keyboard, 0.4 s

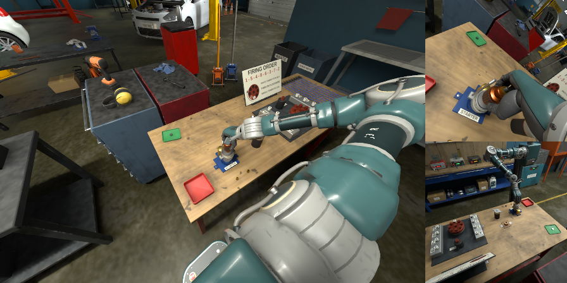R 80 555 438, 0 100 0, -53 0 85, 34, tips 17 24 124, 20 75 126, 2 71 125, -13 65 122, -27 67 110. Base. Head -38 50. Camera 1552, 0 77 64, 100 0 0

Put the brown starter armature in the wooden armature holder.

> r7 x15
